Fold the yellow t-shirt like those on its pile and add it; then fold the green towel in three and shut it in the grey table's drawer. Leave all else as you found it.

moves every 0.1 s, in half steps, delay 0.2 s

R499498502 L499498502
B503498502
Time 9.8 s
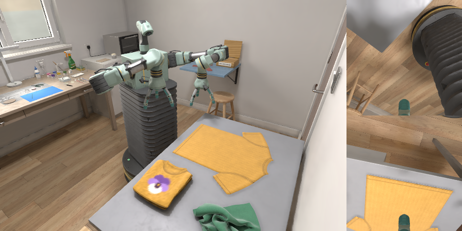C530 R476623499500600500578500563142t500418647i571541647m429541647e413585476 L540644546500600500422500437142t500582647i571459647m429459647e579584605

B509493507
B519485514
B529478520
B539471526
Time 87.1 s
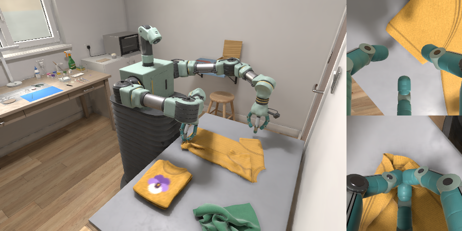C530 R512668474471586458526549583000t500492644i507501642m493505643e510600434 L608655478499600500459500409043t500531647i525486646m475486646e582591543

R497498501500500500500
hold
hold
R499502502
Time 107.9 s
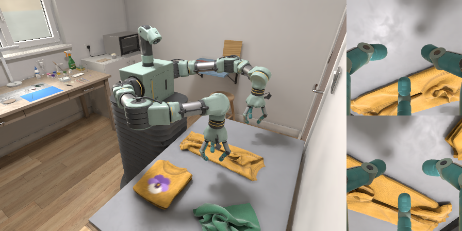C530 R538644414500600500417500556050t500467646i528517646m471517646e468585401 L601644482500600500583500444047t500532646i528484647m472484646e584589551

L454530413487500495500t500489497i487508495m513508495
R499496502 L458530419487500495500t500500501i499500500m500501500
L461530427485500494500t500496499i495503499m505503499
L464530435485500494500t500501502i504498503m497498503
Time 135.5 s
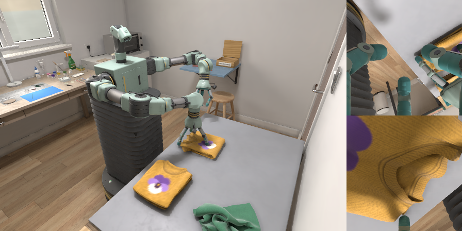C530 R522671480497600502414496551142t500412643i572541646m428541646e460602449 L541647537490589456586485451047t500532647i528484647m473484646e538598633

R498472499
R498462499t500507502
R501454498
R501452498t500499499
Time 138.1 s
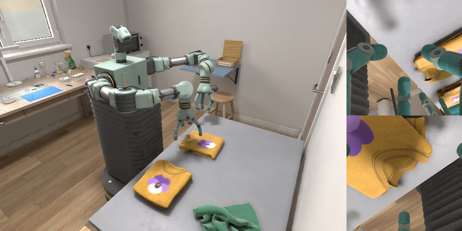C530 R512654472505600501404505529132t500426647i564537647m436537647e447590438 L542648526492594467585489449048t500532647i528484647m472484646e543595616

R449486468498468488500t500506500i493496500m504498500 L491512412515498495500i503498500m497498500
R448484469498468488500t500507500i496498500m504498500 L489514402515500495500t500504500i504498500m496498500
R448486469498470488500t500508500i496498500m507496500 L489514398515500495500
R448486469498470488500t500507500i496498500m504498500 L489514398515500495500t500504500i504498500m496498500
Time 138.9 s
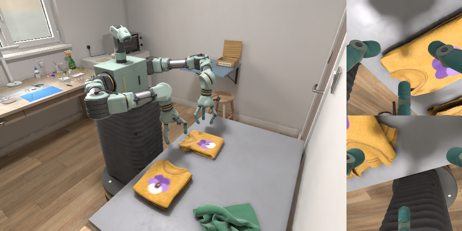C530 R495650461519598503402519492105t500442647i553531647m447531647e423589425 L540654496496599485586495449065t500541647i535480647m465480646e541591576

R451484471498468488500t500506500i493495500m507496500 L490520431512500496500i503498500
R449486472498468488500t500505500i496497500m504497500 L491520449512500496500t500505500i505497500m495497500
R451486473498468488500t500506500i494496500m507496500 L491522464513498495500
R451486471498468488500m504498500 L493522480
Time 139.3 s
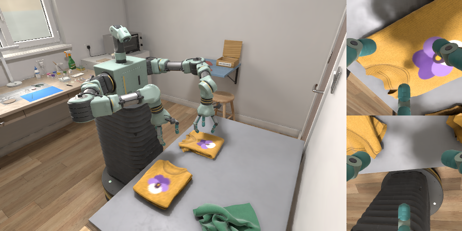C530 R488648456525597505406525476093t500447647i548528647m452528647e409589421 L539657483498600493586498449075t500546647i539477647m461477646e533592556

R451486471498468488500t500504500i493496500m504498500 L496524490
R451486471498468488500t500505500i496498500m504498500 L497526497
R453486474498470488500i496498500m504497500 L496528498
R467488482498480490500i496498500m504497500 L496530500
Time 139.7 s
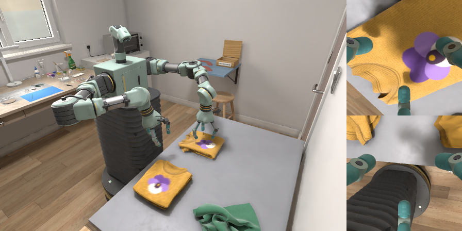C530 R479646450531595510416532456078t500454647i541524647m459524647e395591419 L537662476500600500586500449083t500550647i543475647m457475646e528594547

R482492492500490496500t500505499i493496499m506497499 L497532501
Rt500509498i488493498m511494498 L497532501
Rt500499500i500501500m501500500 L499532502
Rt500496501i504502501 L499522502
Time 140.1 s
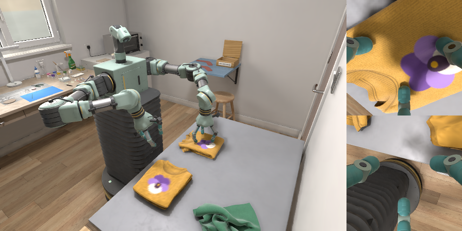C530 R473644446535593514425536445067t500459647i536521647m464521647e385593419 L537667476500600500586500449084t500550647i543475647m457475646e527598546

hold
hold
L498506504i499500500
Lm500501501
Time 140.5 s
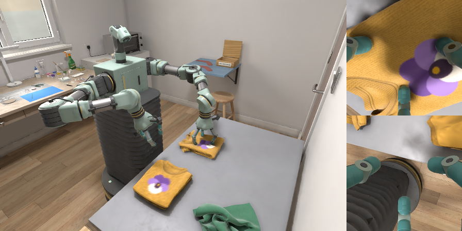C530 R473644447534593514425536445065t500459647i535520647m465520646e385593419 L537671476500600500586500449084t500550647i544475647m456475646e527600545

hold
Li498500500
R501498503 Lt500501500
R503498503
hold
Lm501501500
hold
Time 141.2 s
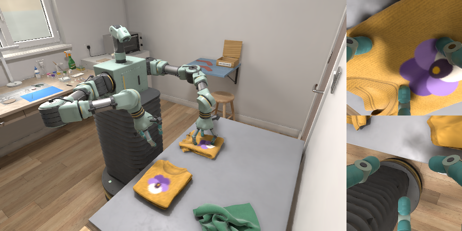C530 R473644447534593514425536445066t500459647i536520647m465520646e385593419 L537671476500600499586500449084t500550647i544475646m456475647e527600545

hold
L498504504500510500500i498500500
L498504504500522500500
L498504504500530500500
L500504504501532498500
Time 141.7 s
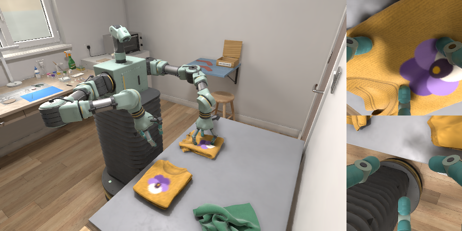C530 R473644447534593514425536445066t500459647i536520647m465520646e385593419 L537671476500600499585500447084t500550647i543475646m457476646e527600545

L498504504501532498500m501498501
L498504506501532498500
L498504506500532500500i500502501
L498504506500532500500i501502501m501497501
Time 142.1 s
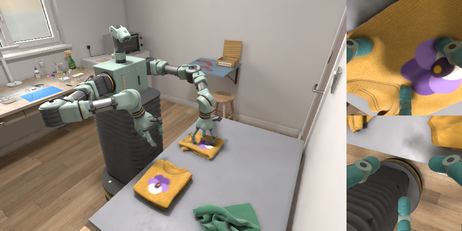C530 R473644447534593514425536445066t500459647i536520647m465520646e385593419 L537671475500600500574500433083t500550647i542474646m456477646e527600545

L498504506500532500500
L498504506500532500500
L498506506500532500500i502501500m501496500
L498506506501532498500m501496500
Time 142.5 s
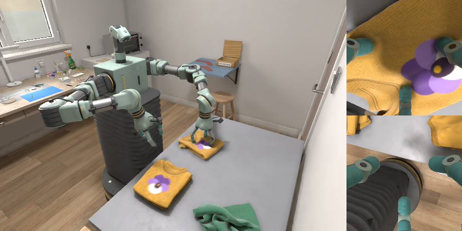C530 R473644447534593514425536445066t500459647i536520647m465520646e385593419 L537671476500600500563500422083t500550647i542475647m456476647e527599545

L498506506501532498500
L498504506501534498500i502502501
L498504506500534500500
L498504506500532500500i502502500m501497500
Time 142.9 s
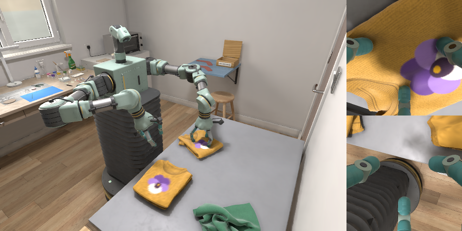C530 R473644447534593514425536445066t500459647i536520647m465520646e385593419 L536671476500600500546500411083t500550647i542475647m457475647e527599545

L495506507500532500500i502501500
L495506507500532500500
L494504508500532500500
L492504510500532500500
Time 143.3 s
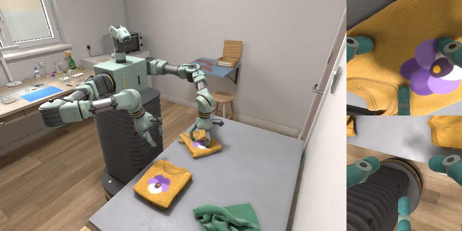C530 R473644447534593514425536445066t500459647i536520647m465520646e385593419 L536671476500600500529500404084t500550647i544475647m458475646e527598545

L489504511500532500500m499497500
L486504512500532500500m499498500
L484504513500532500500
L481504514500532500500t500499500m498498501
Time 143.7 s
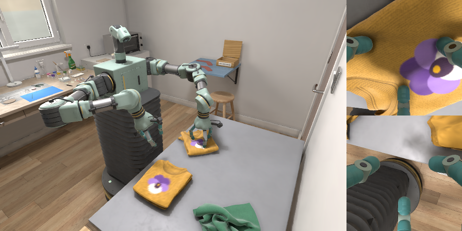C530 R473644447534593514425536445066t500459647i536520647m465520646e385593419 L535671477500600500511500401084t500550647i544475647m458475646e528598546

L480504516500532500500
L480504517500532500500i499500500m497498501
L477504519500532500500
L474506520500532500500i498500500
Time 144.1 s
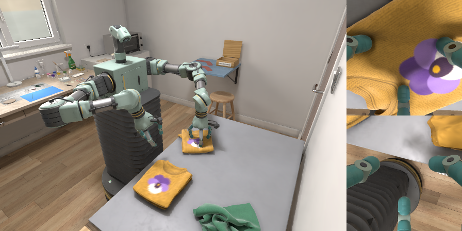C530 R473644447534593514425536445066t500459647i536520647m465520646e385593419 L532671478500600500493500400084t500550647i545476647m458475646e528597547

L474506520500532500500m496497501
L474504521499532502500i498500500
L472504521499530502500
L471506523499530502500i498500500
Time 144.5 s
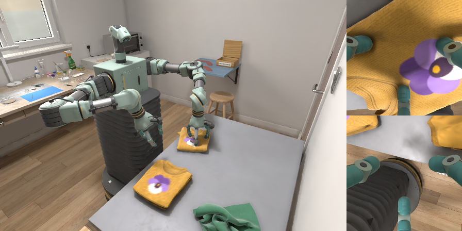C530 R473644447534593514425536445066t500459647i536520647m465520646e385593419 L528671480501600500475500403083t500550647i545475647m458475647e530595549

L469506522500530500500t500501500i498500500m496498500
L468506524500532500500
L468504524500532500500m495498500
L468504524500530500500
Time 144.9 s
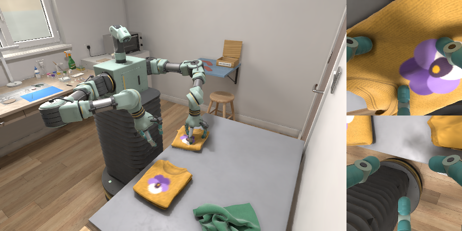C530 R473644447534593514425536445066t500459647i536520647m465520646e385593419 L524671483500600500458500409083t500550647i544475646m458475647e531594551

L477504519500520500500
hold
hold
hold
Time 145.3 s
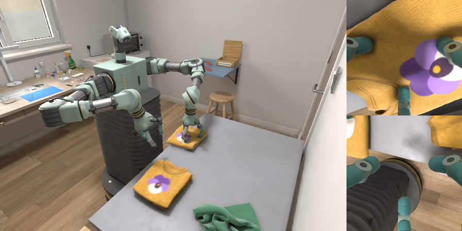C530 R473644447534593514425536445066t500459647i536520647m465520646e385593419 L519671486501600500445500417084t500550647i543475646m457475646e532593553

hold
R512486507496496494500m499500500 L498490506m496499501
R526474511493492486500t500499500i501501500m498501500 L498476506i498501500
R538464514489490480500 L500460506
R539462514487488479500t500498500i501501500 L500452506i499501500
R539462514487488479500 L501446507i501500500m501500499
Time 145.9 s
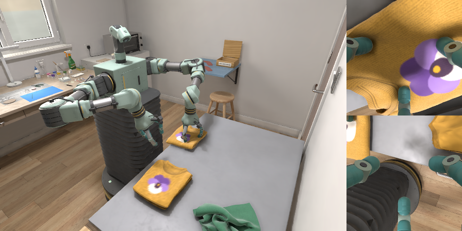C530 R475643447537592513427537443067t500459647i536521647m464521646e386592419 L519670486500600500444500417085t500550647i543475646m455474647e532592553

R539462514489488480500i501501500m499501500 L501446507498502499500m503501499
R539462514490490478500t500499500 L503442508489504495500
R539462514490490478500t500499500i502501500m499501500 L504442510475506492500t500499500m502501500
R539464514489490480500 L509438515466506488500
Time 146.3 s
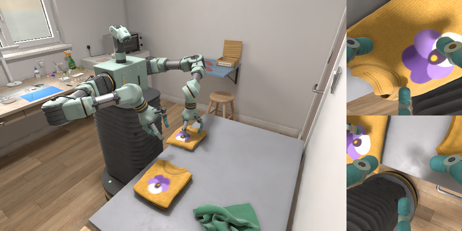C530 R482637449547588510436541435070t500457647i537521647m463521646e389591419 L519662487501600499444500417085t500550647i542475646m455474647e532587555

R539462514489488480500t500499500m499501500 L514438519461506486500
R539462514487488479500t500499500 L517434520461506486500
R538464512487488479500t500498500i501501500m498501500 L521436522461508486500i499501500m501500500
R538464512489490480500 L525432523462508486500i499500500
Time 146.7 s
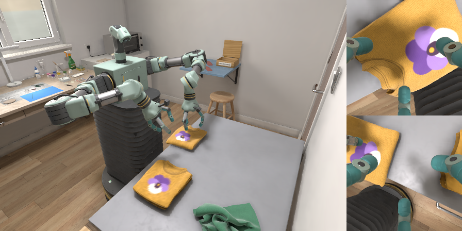C530 R489630451556582508445544429072t500456647i538522647m462522646e392590419 L521652488507598483441490420083t500550647i543475646m457475647e536581565

R538464512490490478500i502501500 L529432525462508486500
R539462514490490478500 L531430528462506486500
R539464514490488478500t500499500m499500500e521494502 L537428531461506486500t500499500i499501500m501501500
R539464514489488480500 L541426532461508486500i500501500
